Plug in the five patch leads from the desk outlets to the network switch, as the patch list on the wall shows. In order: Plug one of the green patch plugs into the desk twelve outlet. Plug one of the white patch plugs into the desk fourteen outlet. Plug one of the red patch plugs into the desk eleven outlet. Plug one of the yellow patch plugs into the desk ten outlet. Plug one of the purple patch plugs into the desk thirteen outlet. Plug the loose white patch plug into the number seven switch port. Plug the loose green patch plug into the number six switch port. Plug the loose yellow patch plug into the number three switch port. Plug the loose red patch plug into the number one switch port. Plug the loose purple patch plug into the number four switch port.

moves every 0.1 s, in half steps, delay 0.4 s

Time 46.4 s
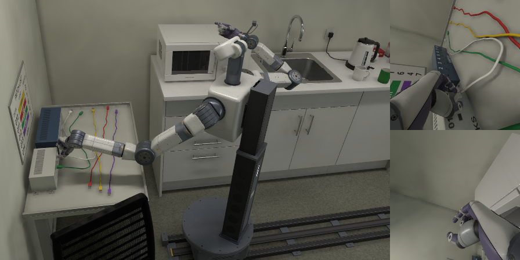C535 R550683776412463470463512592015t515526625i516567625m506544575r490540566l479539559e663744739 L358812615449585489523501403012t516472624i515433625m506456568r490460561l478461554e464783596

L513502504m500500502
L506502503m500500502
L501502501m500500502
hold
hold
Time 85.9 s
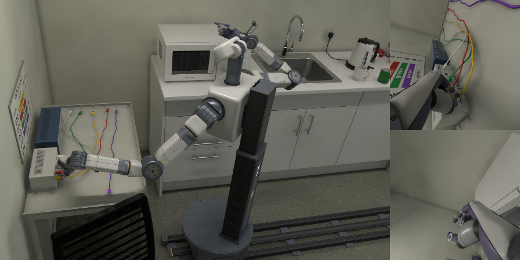C535 R549683776412463470463512592015t515526625i516567625m506544575r490540566l479539559e663744739 L369812578449585488523500403000t517463624i516448626m507456563r490457556l478459551e474785572

hold
L500500500
hold
hold
hold
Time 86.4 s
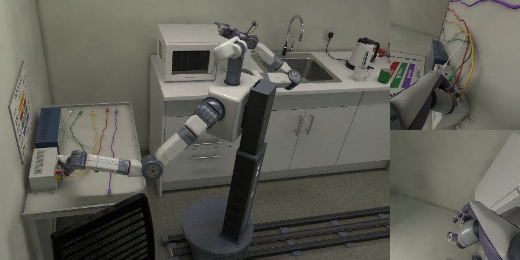C535 R549683776412463470463512592015t515526625i516567625m506544575r490540566l479539559e663744739 L369812578449585488523500403000t517463624i516448626m507456563r490457556l478459551e474785572

Lm500499500
L503500500t500481492i504520491m500500501r500500501l500500501
Lt499493497i501505497m500501506r500503503l500500503
L503502500t498505499i499491499m500501510r500503506l501502507
Lt499508500i499488499r500501505l500502505
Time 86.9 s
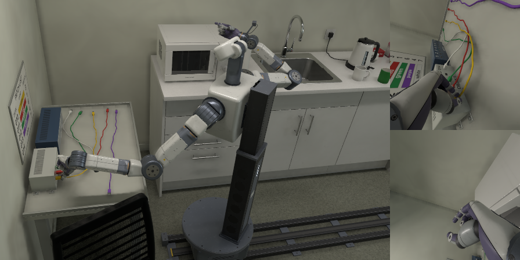C535 R549683776412463470463512592015t515526625i516567625m506544575r490540566l479539559e663744739 L369812578449585488523500403000t517463624i516448626m507456563r490457556l478459551e474785572

Lt499508501i499488500r500500504l500501503
Li499493500m500500502r500500502l500500502
L500500500t500501500m500500502r500500502
Lr500500502
Li500501501r500500502l500500501
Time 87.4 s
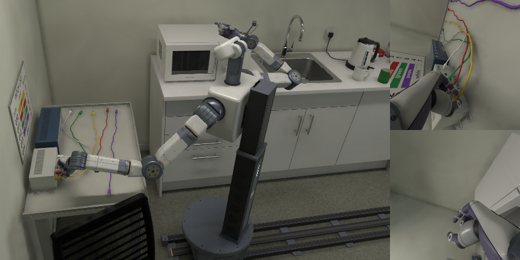C535 R550683776412463470463512592015t515526625i516567625m506544575r490540566l479539559e663744739 L369812578449585488523500403006t515468624i516439625m507456572r490460562l478461557e474785572

Lr500500502
L504484501
L510464501
L518446504500492500500
L528438508500480500500
